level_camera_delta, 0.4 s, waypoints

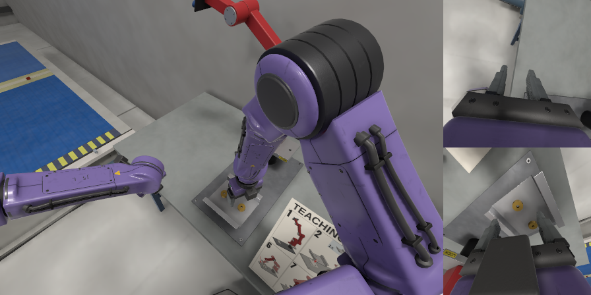R 73 618 327, -1 100 7, -92 2 -40, 80. L -240 571 353, -28 86 43, 65 -16 74, 42. Base. Head -18 48. Camera 747, 0 74 67, 100 0 0

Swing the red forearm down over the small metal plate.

R492439565559500508500 L458485538500500500500 B500500500 E501500
